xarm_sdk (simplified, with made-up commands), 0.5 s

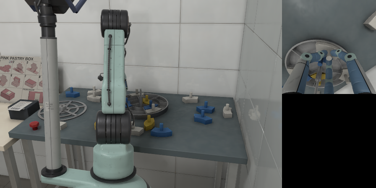R 427 140 67, 0 1 -100, 100 9 0, 9, tips 0 -13 146, 11 7 146, -11 6 146. Base. Camera -802 -294 600, 90 23 -37, 23 -97 -2
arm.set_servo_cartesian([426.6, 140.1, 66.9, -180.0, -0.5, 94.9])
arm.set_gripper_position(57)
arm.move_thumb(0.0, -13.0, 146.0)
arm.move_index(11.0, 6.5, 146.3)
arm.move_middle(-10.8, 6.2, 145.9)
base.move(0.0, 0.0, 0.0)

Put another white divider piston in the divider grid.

arm.set_servo_cartesian([426.5, 140.3, 54.3, -180.0, -0.5, 94.9])
arm.set_gripper_position(0)
arm.move_thumb(0.0, -1.1, 140.1)
arm.move_index(-4.9, -2.3, 136.5)
arm.move_middle(4.9, -2.6, 136.2)
